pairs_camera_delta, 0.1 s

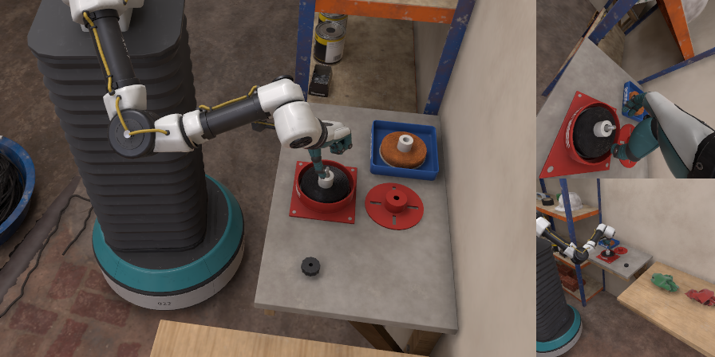R 137 -40 1224, 26 69 68, 46 -71 54, 63, tips 15 7 124, 24 85 125, 6 85 125, -10 41 64, -22 40 57. Base. Camera 1884, 1 -64 -77

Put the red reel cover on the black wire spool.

position x=+20 y=-2 z=-11 rotation rx=+0.0 ry=+2.2 rz=+1.4 grip=-1 thumb thumb_x=+0 thumb_y=+1 thumb_z=+0 index index_x=+0 index_y=+0 index_z=+0 middle middle_x=+0 middle_y=+1 middle_z=+0 ring ring_x=+0 ring_y=+0 ring_z=+2 little little_x=+0 little_y=+0 little_z=+1 | base forward=+0 left=+0 turn_left=+0.0
